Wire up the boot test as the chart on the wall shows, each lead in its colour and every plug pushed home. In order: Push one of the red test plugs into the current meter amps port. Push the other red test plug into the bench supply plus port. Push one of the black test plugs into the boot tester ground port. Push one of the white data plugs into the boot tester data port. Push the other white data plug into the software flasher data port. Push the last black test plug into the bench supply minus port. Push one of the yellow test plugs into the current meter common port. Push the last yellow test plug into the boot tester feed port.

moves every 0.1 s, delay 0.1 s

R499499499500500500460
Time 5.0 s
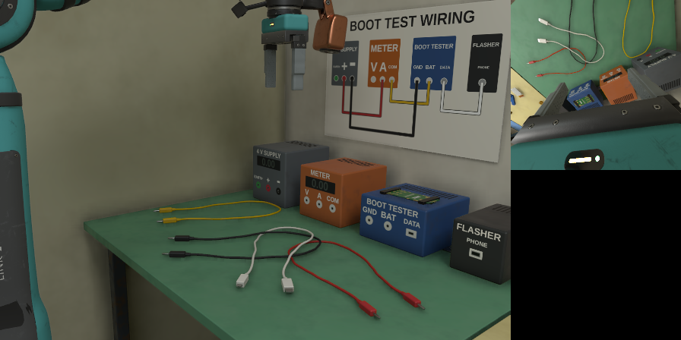C513 R514511482500600500463500593110

R501501495500503499460
R503505489501507498460
R508512477502514496460
R512520464502521493464
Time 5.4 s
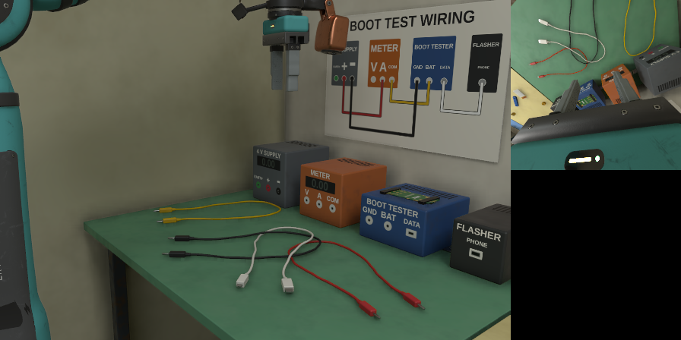C513 R514512480501600500467500595051

R517527451502529490500
R520534443501534488500
R522539438500537488500
R523542436498538488500
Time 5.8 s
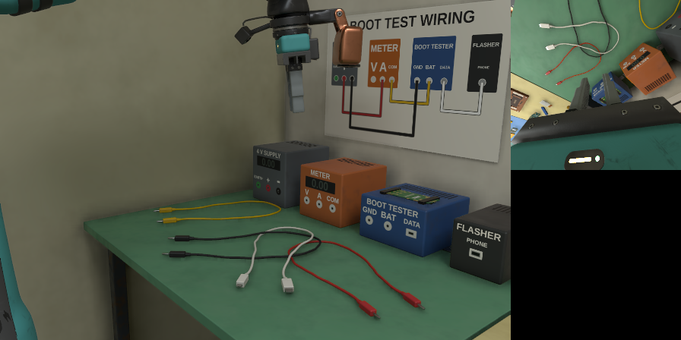C513 R520522464512599500501500600025

R522545436497538488500
R521547437495537488500
R519549439494535489500
R518551441493534490500
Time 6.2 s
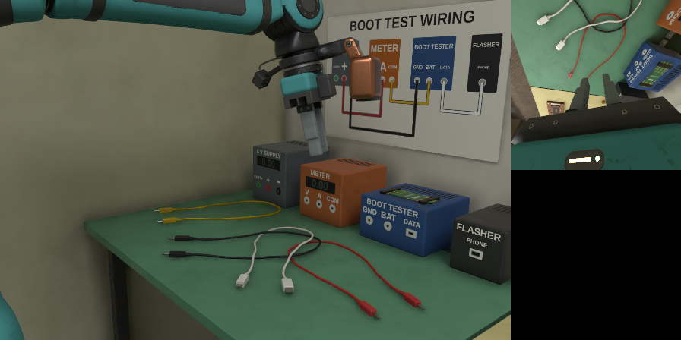C513 R528538443523597489544500590025

R517552444493532491500
R515552447492531492500
R513547453492528493500
R511542459493525494500
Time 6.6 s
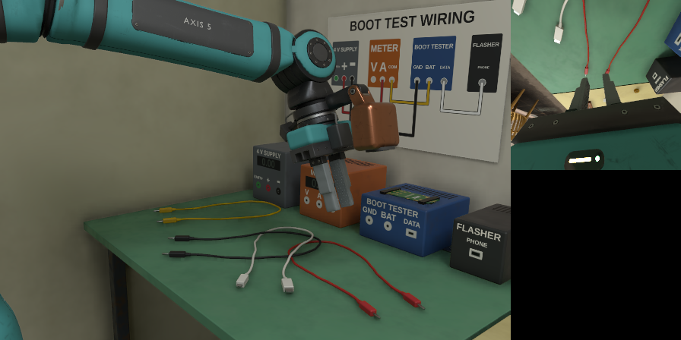C513 R534556424525593472575500567025

R509536466494521495500
R507531472494519497500
R505525478495516498500
R503519485495513498500
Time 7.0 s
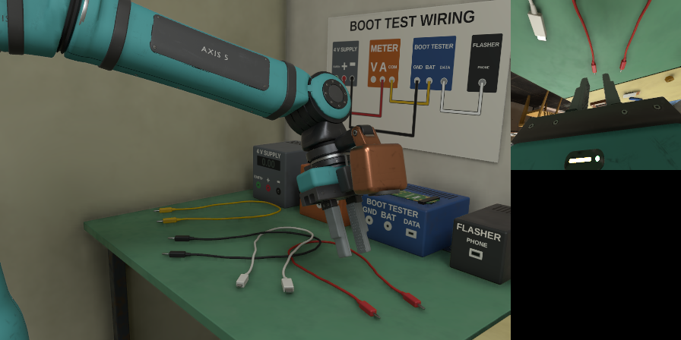C513 R537568412521589460589500545025

R501512491497508498500
R500505495498504499500
hold
hold
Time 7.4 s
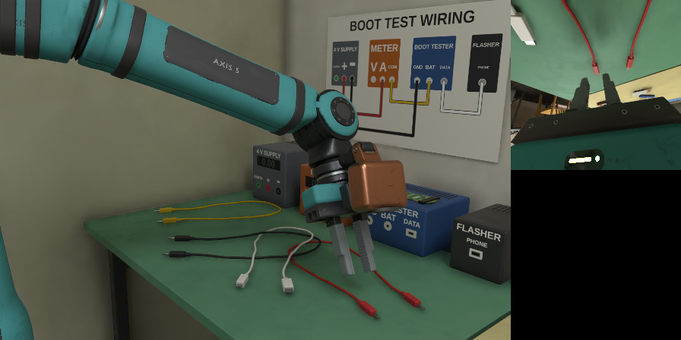C513 R538573409518587455593500536025

R499499500
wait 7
R500507495500501500500
R502516491
R504522489500502500500
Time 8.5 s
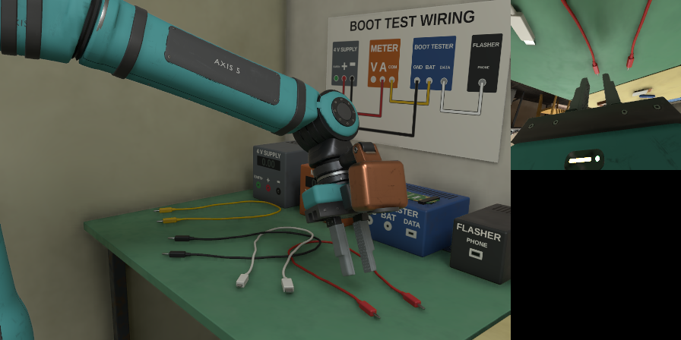C513 R538573409518587455593500536025

R505522490
R503519490
R502516491
R501509494
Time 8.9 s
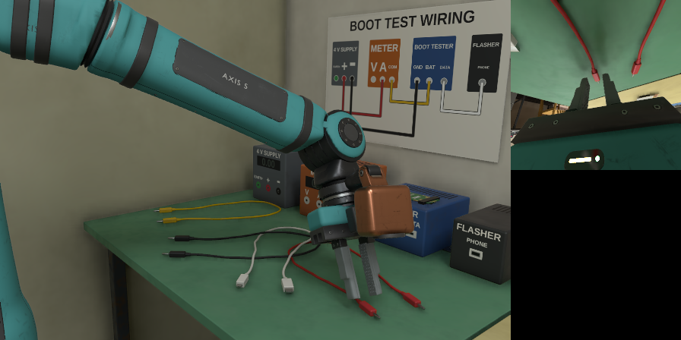C513 R539581405517587454594500535025

hold
hold
hold
R499499499500500500475
hold
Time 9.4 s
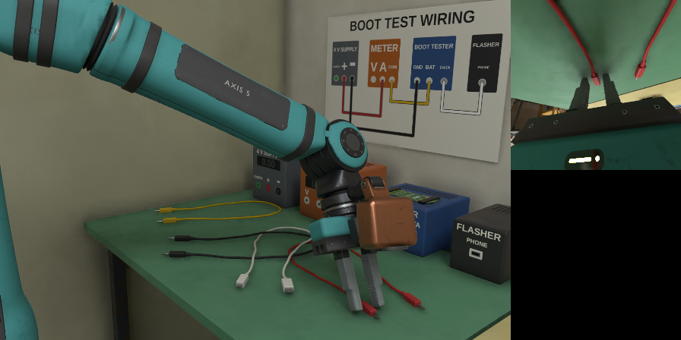C513 R540584404517587454594500535025

hold
R499499500
R499498500500499500500
R500492500500495500500
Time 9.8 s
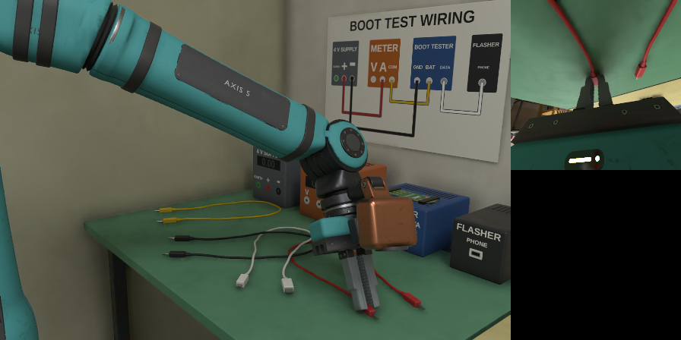C513 R540584404517587454594500535009

R500483501500490500500
R500470505500481500500
R499460513500473499500
R495457530500465499500
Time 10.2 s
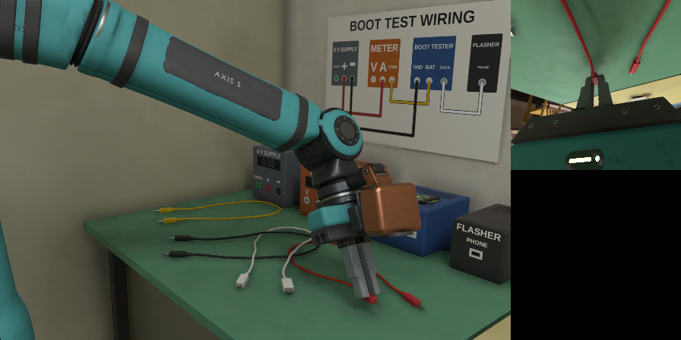C513 R540578405523587457588501548009

R490460548501461499500
R486468563501461500500
R483476570501463500500
R481483574501466500500
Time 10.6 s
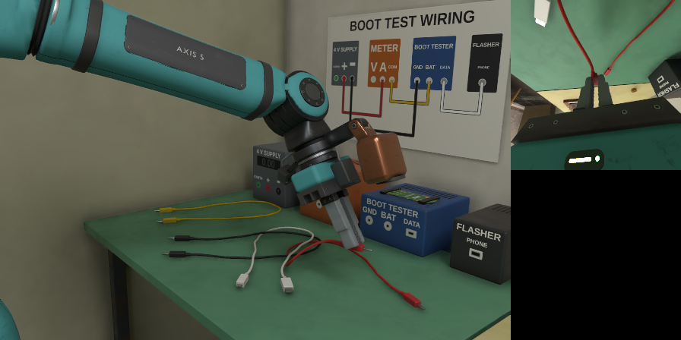C513 R537565421539587471558501581009

R480488576501467500500
R480493577501467500500
R479498577501467500500
R479503577501467500500
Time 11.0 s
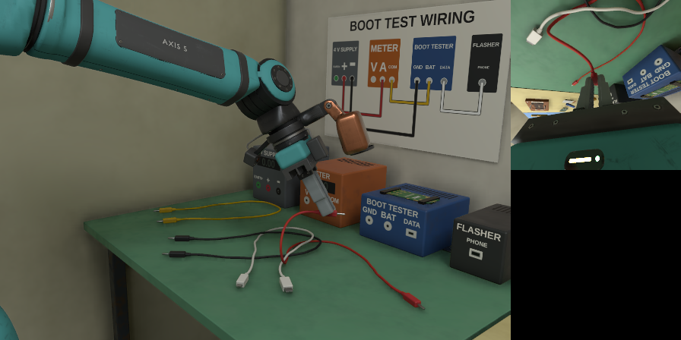C513 R531561447548587488522501597009

R479507576501467500500
R480510573501468500500
R482512568501470500500
R487513559502473501500
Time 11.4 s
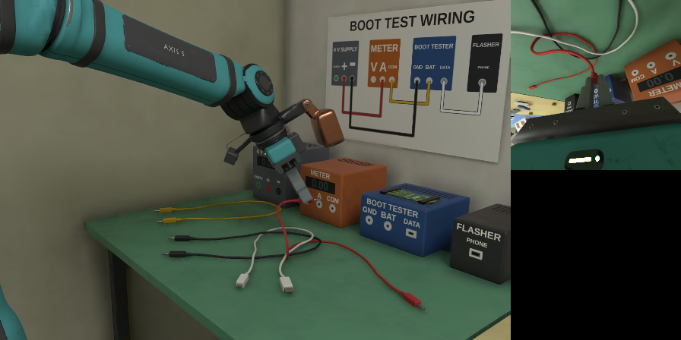C513 R524563472549587507484501599009

R492514550502477501500
R497514541501479501500
R502515535501481500500
R508517528501483500500
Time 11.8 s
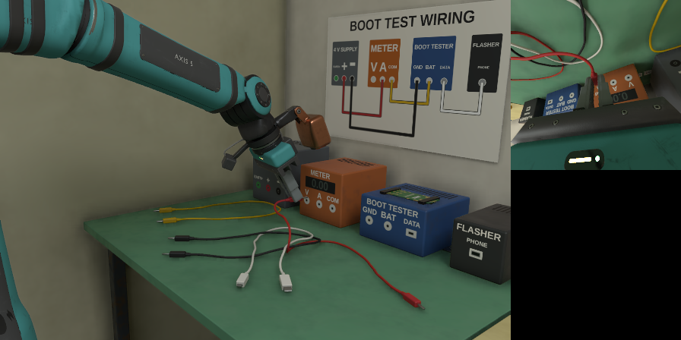C513 R522568490545587521457501590009

R513518523501485500500
R513516516501488500500
R511512512500491500500
R506506506
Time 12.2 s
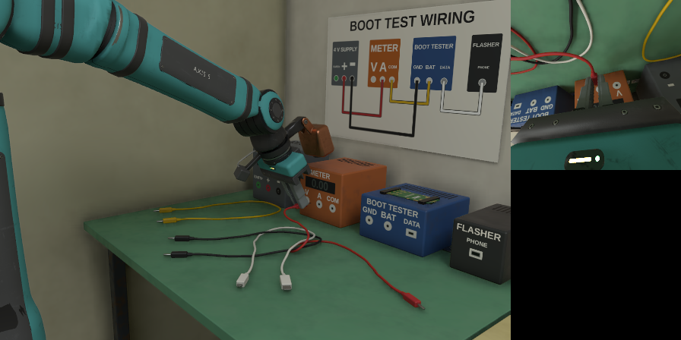C513 R526574498540587529442500581009

R503502502500498500500
hold
hold
hold
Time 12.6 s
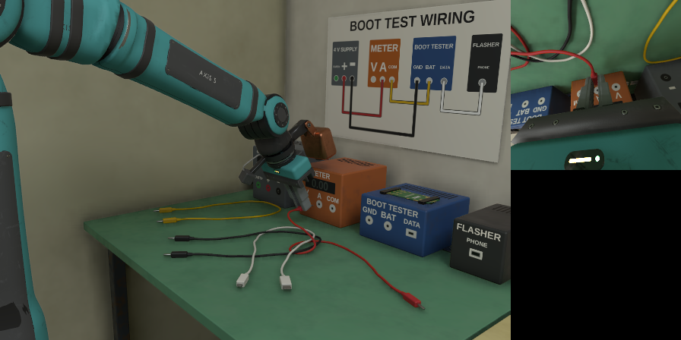C513 R527575499539587530439500580009

hold
R502498500
R504498500501500500500
R506498501
R506498501501500499500
R505498502
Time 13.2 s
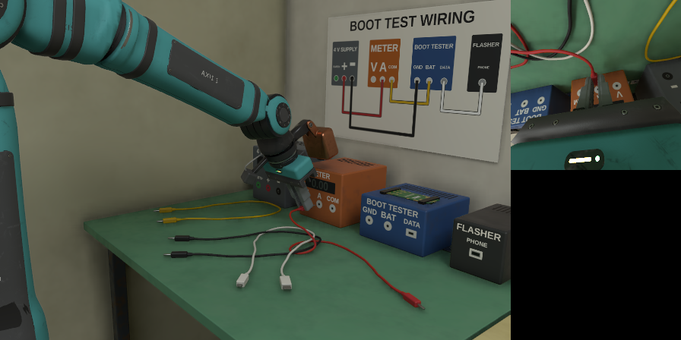C513 R528575499539587530439500580009

R505498503
R505499503
R505499503
R504499503
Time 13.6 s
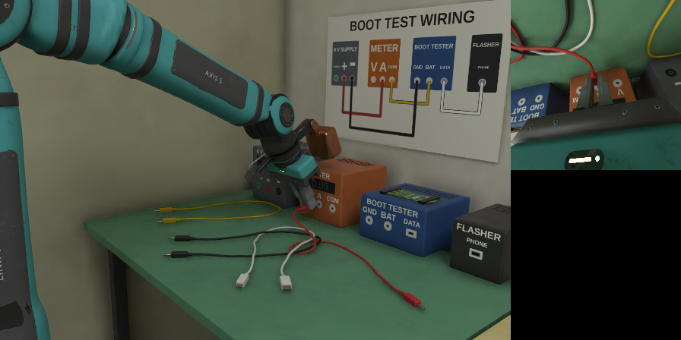C513 R531575500540586531439500580009

R504499503
R505499503
R505499503
R505499503
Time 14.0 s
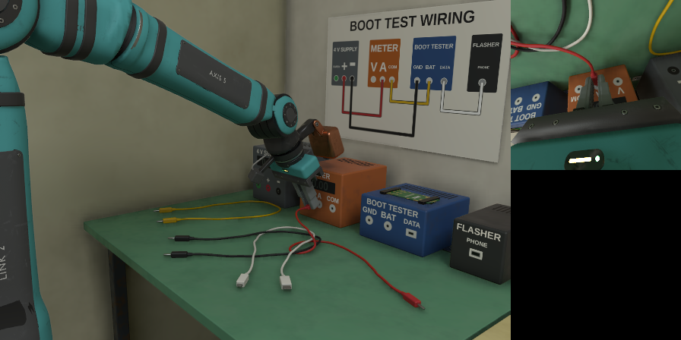C513 R532575501540587530439500580009

R505499504
R506499505
R507499505
R507499505
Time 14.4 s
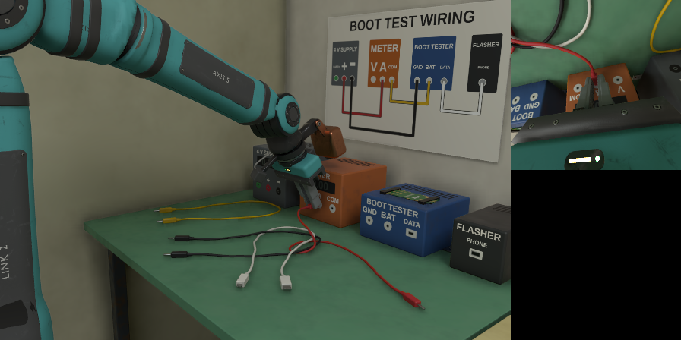C513 R533575502539587530439500580009

R508499505
R509499507
R500499500500500500500
R500499500501500498500
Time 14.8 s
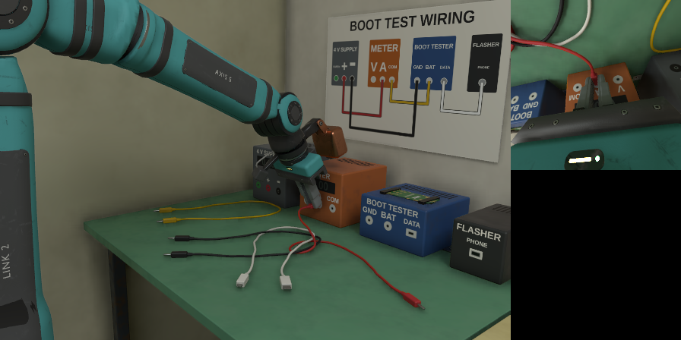C513 R533575502538588529439500579009

R500499500502500498500
hold
hold
R501499500
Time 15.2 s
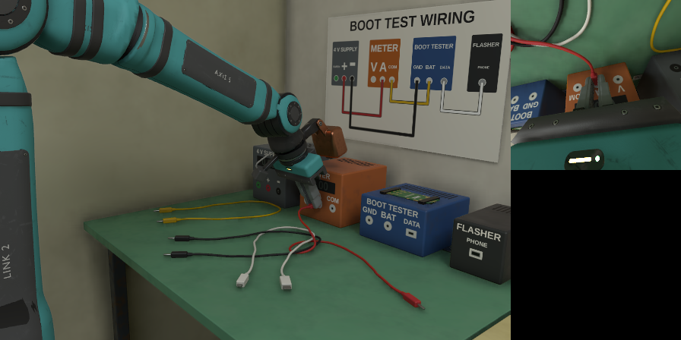C513 R533575502539587530439500579009

hold
R502499501501500498500
R504499502
R504499503
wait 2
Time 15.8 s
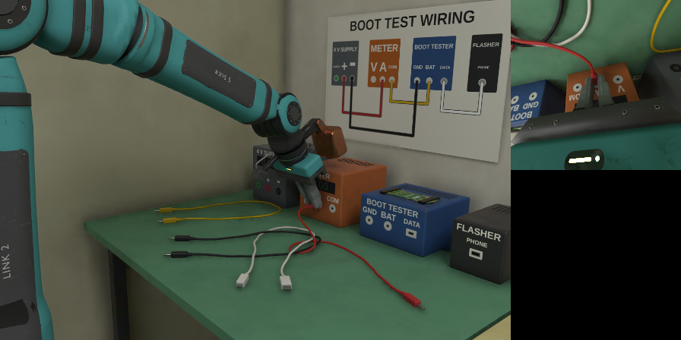C513 R533575502539587530439500579009

R502499501
R500499500502500499513
hold
hold
hold
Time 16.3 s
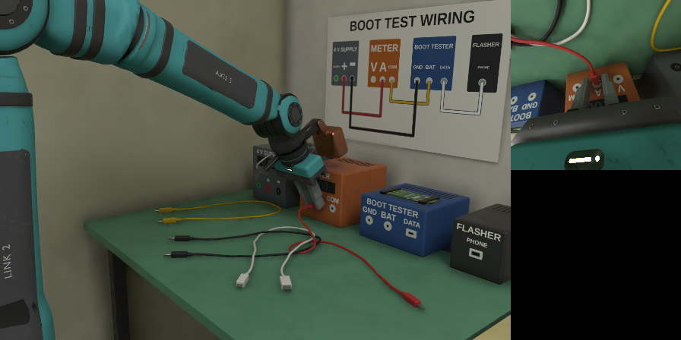C513 R534575503539587530439499579022

R498496497
R495488493500501499500
R493478486500504499500
R497471472501513499500
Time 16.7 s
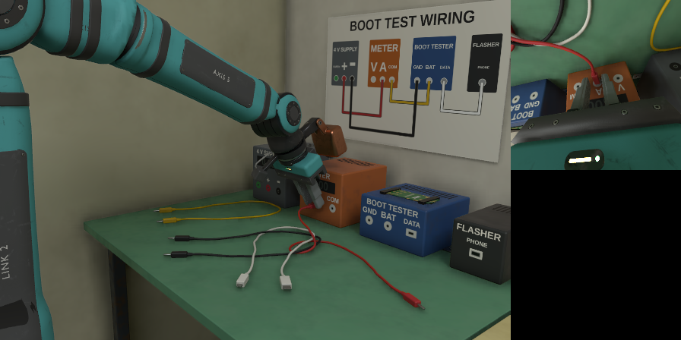C513 R533574502540587530440500580022

R504470456501523499500
R513474441501533499500
R520479432500541498500
R524484427500545498500
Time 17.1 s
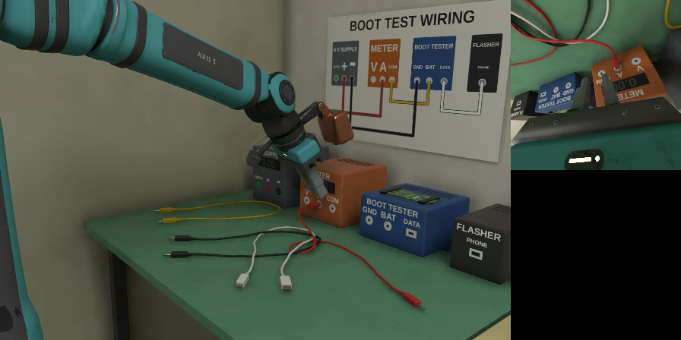C513 R535564487548586519464499593022

R526489426499547498503
R525494425499548498500
R524498425498548497500
R523504425498548497500
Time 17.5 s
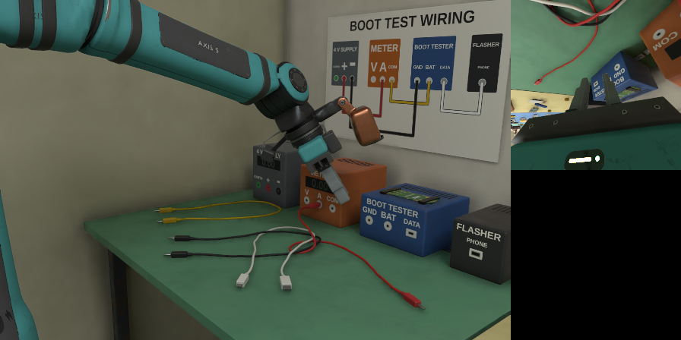C513 R543561462552585492518499598025

R522507426498547498500
R520511430498545498500
R518513436497541499500
R514514444497536499500
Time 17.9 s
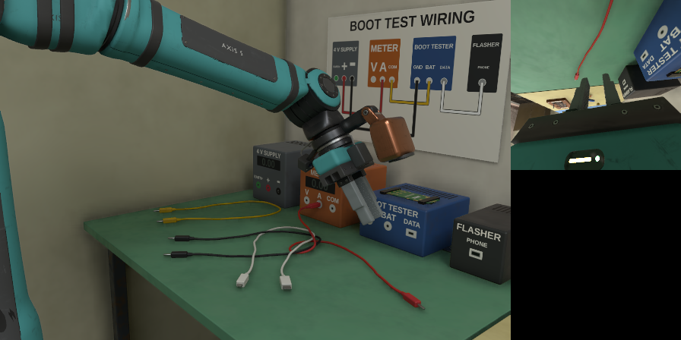C513 R551564437542584464566499575025

R512515452498532499500
R509515461498527499500
R507516469498523500500
R505515479498517500500
